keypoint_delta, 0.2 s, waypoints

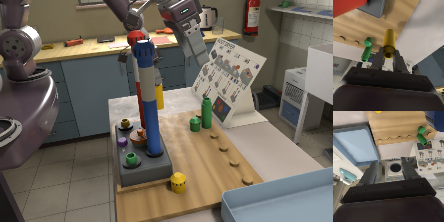R 54 155 567, 35 93 12, -30 -1 95, 66. L -61 329 892, 24 96 11, -40 -1 92, 29. Base. Camera 538, -3 46 89, 100 7 0

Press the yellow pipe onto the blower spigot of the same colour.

R499499501500501499500501499 L407483467504501487496500506 B500500499
